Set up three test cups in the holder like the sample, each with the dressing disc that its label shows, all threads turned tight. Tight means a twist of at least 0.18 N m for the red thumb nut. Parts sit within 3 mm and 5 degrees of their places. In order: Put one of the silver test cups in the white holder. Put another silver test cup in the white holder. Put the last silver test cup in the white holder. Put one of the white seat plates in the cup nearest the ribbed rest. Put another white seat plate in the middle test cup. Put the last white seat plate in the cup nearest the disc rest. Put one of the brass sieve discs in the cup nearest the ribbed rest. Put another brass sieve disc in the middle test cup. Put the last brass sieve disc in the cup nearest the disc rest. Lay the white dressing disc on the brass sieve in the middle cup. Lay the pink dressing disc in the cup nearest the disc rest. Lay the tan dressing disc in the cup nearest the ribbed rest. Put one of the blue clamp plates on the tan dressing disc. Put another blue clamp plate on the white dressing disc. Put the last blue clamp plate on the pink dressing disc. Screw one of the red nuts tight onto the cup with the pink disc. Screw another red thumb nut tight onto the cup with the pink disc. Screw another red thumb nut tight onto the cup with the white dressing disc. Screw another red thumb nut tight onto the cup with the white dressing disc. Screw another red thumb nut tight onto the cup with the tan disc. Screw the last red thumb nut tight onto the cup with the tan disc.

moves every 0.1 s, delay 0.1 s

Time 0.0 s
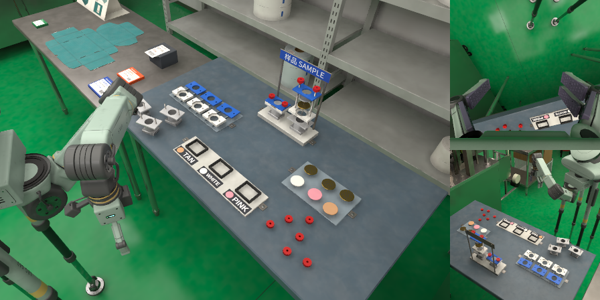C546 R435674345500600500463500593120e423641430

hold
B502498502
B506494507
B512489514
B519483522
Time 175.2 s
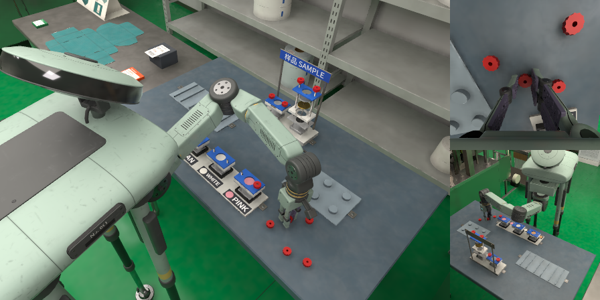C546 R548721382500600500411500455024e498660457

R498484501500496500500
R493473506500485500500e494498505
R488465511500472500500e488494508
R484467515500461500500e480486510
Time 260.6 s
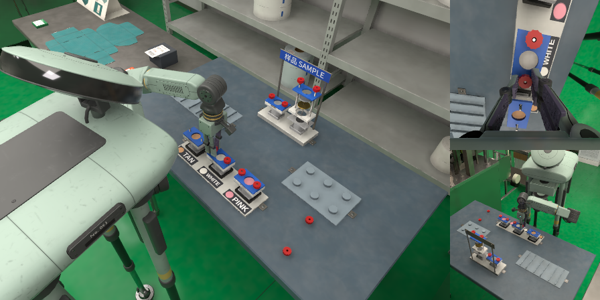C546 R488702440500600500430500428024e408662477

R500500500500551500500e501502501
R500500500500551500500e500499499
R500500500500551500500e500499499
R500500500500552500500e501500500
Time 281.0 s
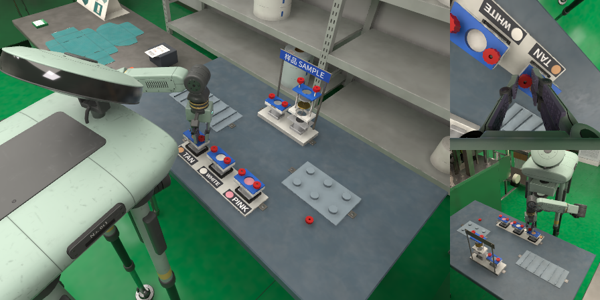C546 R476702453500600500403500525023e390662467

R500500500500557500500e501505503
R500500500500558500500e501503502
R500500500500557500500e504510506
R500500500500553500500
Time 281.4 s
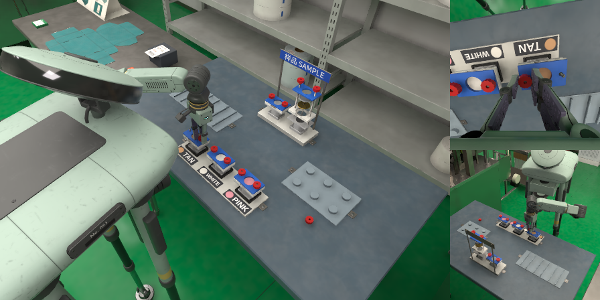C546 R476702453500600500453500588023e390663468

R500500500500533500500
R500500500500513500500
hold
hold
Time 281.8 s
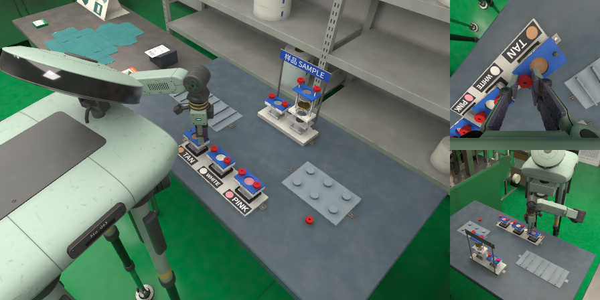C546 R476702453500600500502500600023e393670472

R500500500500477500510e493483490
R500500500500453500500
R500500500500443500500e487462476
R501500500500444500500
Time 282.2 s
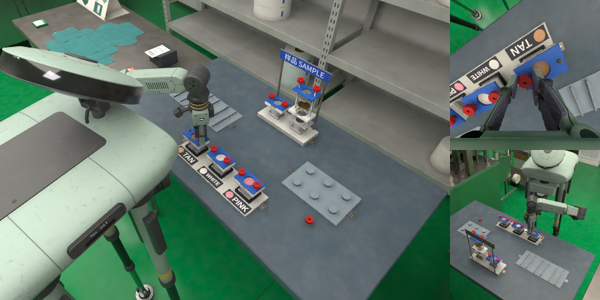C546 R476702453500600500470500595029e390663468

R501500500500443499500e492472480
R500500500500444499500e496492493
R499500500500443500500e498498498
R500500501500442500500e500501501
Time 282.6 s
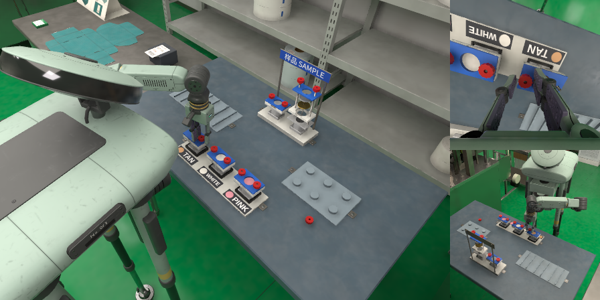C546 R476702453500600500410500543034e387652461

R500500500500444500500e500500500
R500500500500444499500e499501500
R500500500500443500500e499503502
R500500500500443500500e500502501
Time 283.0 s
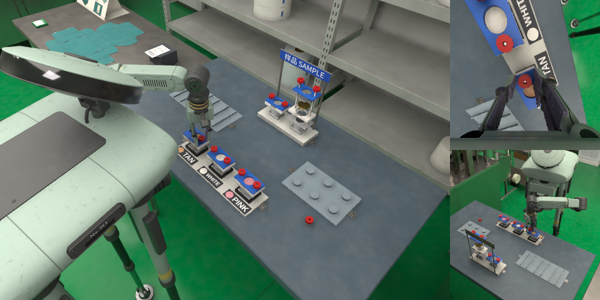C546 R476702453500600500408500461034e387652460

R500500500500443500500e499497497
R500499500500443500500e499498498
R500500500500444500500e499499499
R500500501500444500500e499501501
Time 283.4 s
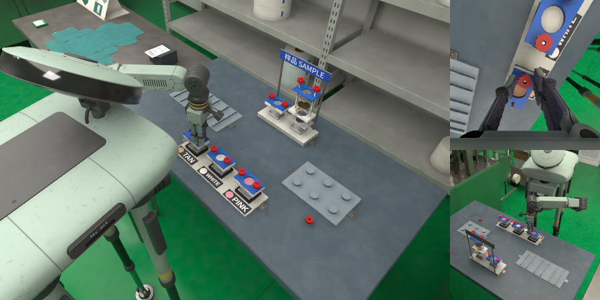C546 R476702453500600500468500405034e387652460

R500500500500443500500e500502502
R500500500500444500500e500501501
R500500500500443500500e500502501
R500500500500442500500e499499499
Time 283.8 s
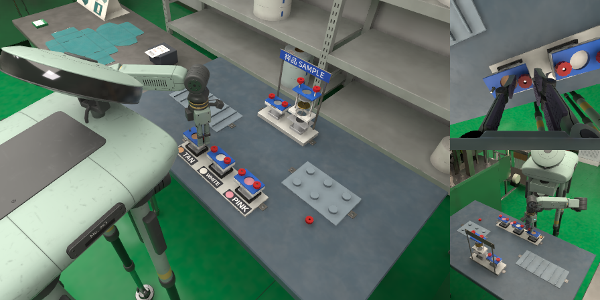C546 R476702453500600500547500412034e387652460

R500500500500443500500e499497497
R499500500500443500500e499498498
R500500500500443500500e500502501
R500500500500444500500e501500500
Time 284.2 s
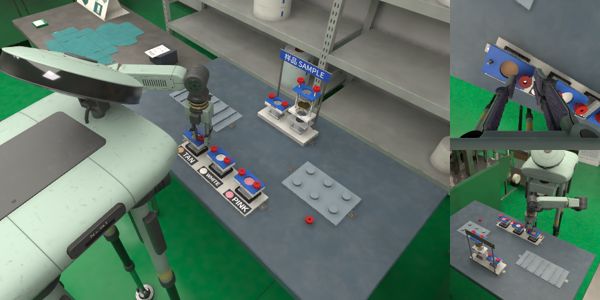C546 R476702453500600500597500477034e386652460

R500500499500444500500e501502501
R500500499500446500500e500497498
R500500500500466500500
hold
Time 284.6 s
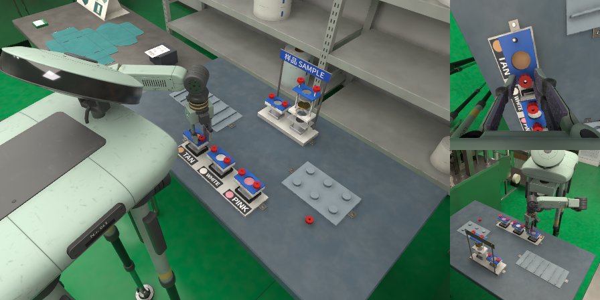C546 R476702453500600500588500547034e386652460

hold
R500500500500500500482
hold
hold
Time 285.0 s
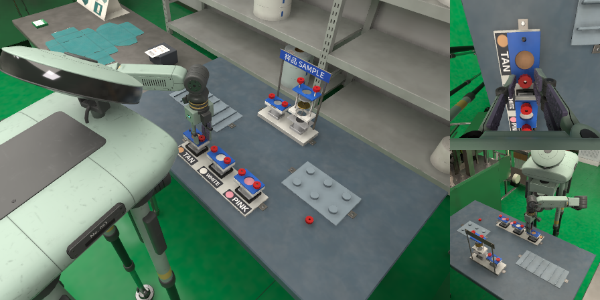C546 R476702453500600500577500564033e386651459

hold
hold
hold
R500500500500504500500
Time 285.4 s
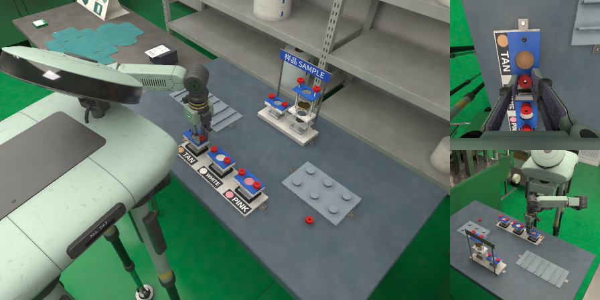C546 R476702453500600500577500564024e386650459

R500500500500523500500
R500500500500544500500e508530522
R500500501500555500500e510533523
R500500501500557500500e507521514
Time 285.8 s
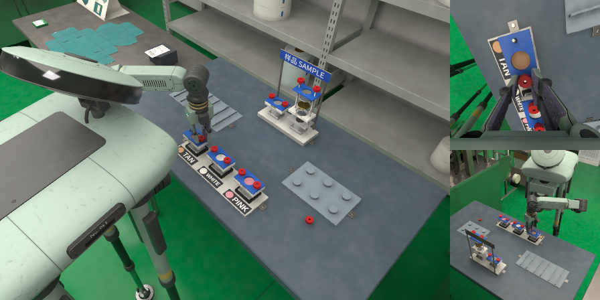C546 R476702453500600500593500536023e388657463

R500500500500556500500e503506504
R500501500500556500490e501498499
R500500500500558500500e501498499
R500500500500558500500e501502501
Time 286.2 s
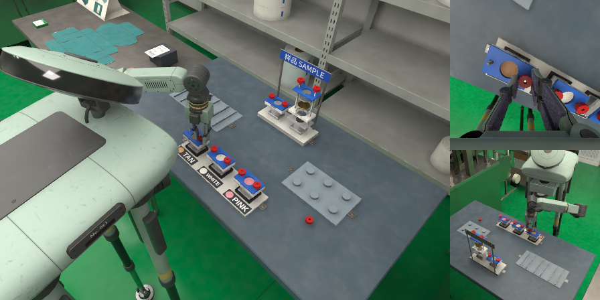C546 R476702453500600500590500456023e389662467

R501500500500558500500e500499500
R501500500500556500500e500499500
R500500500500556500500e500499500
R500500500500558500500e500501501
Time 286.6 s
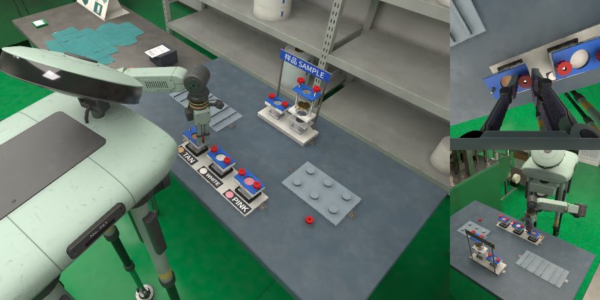C546 R476702453500600500527500404023e389662467

R500500500500557500500e499498499
R501500500500556500500e500500500
R501500500500557500500e501501501
R501500500500557500500e501501501
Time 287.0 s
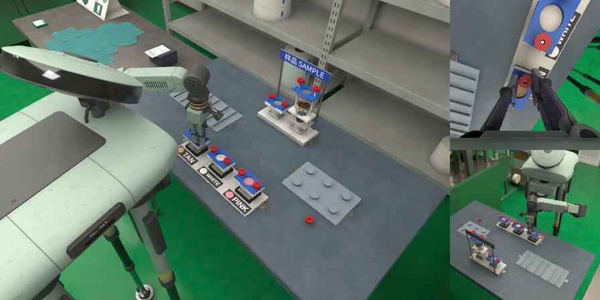C546 R476702453500600500447500415023e389662467

R500500500500557500500e499498499
R500500500500556500500e499498499
R500500500500557500500e500502501
R500500500500557500500e500500500
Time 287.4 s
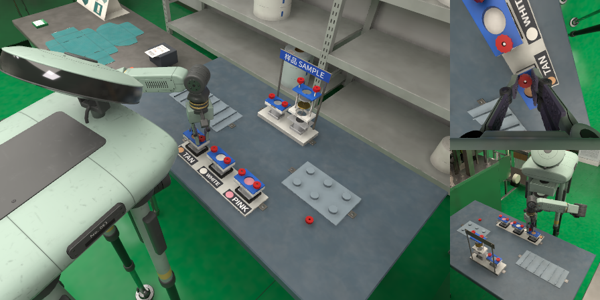C546 R476702453500600500401500484023e389661467

R500500500500556500500e500500500
R500500499500556500500e500500500
R500500500500556500500e500500500
R500500500500557500500e503508505
